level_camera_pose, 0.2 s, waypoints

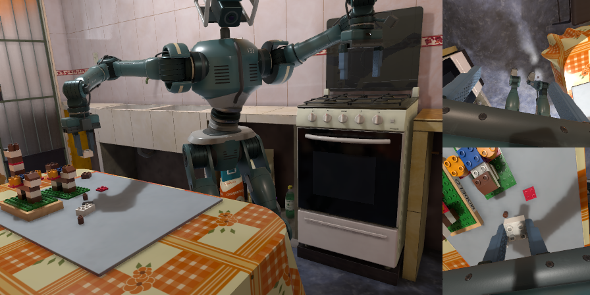R -481 242 1090, 1 100 0, 68 0 73, 30. L 402 37 972, 0 100 0, -93 0 -37, 110. Base. Camera 411, -1 23 97, 100 6 0
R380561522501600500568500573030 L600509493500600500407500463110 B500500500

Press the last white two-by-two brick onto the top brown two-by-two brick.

R356561532500600500557500582000
